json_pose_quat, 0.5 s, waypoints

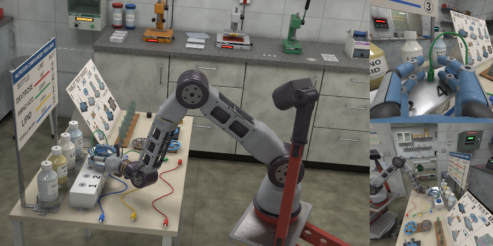R 998 155 98, 98 -18 -1, -18 -98 5, 25, tips 19 -21 146, 18 20 146, -18 21 147, -18 -22 146. Base. Camera -2 1514 1025, 38 -82 -42, -89 -45 7
{"arm": {"position": [0.998, 0.155, 0.098], "rotation": [0.084, 0.708, -0.046, 0.700], "gripper": 0.025, "thumb": [0.019, -0.021, 0.146], "index": [0.018, 0.020, 0.146], "middle": [-0.018, 0.021, 0.147], "ring": [-0.018, -0.022, 0.146]}, "base": [0.000, 0.000, 0.000]}

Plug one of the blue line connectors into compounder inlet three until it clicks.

{"arm": {"position": [0.976, 0.159, 0.104], "rotation": [0.082, 0.709, -0.070, 0.697], "thumb": [0.019, -0.021, 0.147], "index": [0.018, 0.021, 0.147], "ring": [-0.018, -0.021, 0.146]}}
